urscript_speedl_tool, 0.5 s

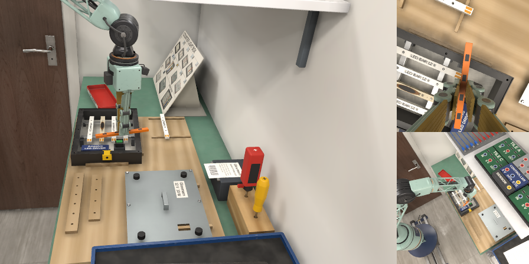R -199 642 1114, -2 100 0, 45 1 -90, 13. Base. Camera 739, 5 49 87, 100 -10 0

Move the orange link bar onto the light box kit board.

speedl(in_tool([0.118, 0.086, 0.001, 0.01, 0.00, -0.70]), a=5)
rq_move(255)
set_base([0.000, 0.000, 0.000])
